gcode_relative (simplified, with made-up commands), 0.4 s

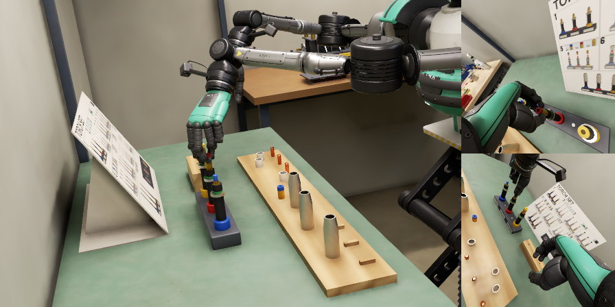R 530 -289 182, 0 0 -100, 85 52 0, 29, tips 15 25 124, 23 69 126, 6 69 125, -10 40 66, -21 39 59. L 648 1 143, 0 0 -100, -67 -74 0, 9, tips 15 -35 124, 23 -59 125, 6 -58 125, -10 -40 62, -21 -40 56. Base. Camera 775 1106 519, -15 -93 -32, -97 20 -12

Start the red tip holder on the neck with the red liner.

T1 G91 G1 X0.0 Y0.0 Z0.0 A0.0 B0.0 C0.0 S29.0
T2 G91 G1 X-0.9 Y0.8 Z-1.1 A-0.2 B-0.1 C-37.8 S0.0
T2 M100 (thumb) 0.3 -6.1 -1.9
T2 M100 (index) -0.2 2.7 -0.9
T2 M100 (middle) 0.1 1.6 -0.1
T2 M100 (ring) 0.1 -0.4 -2.8
T2 M100 (little) 0.0 -1.1 -2.4
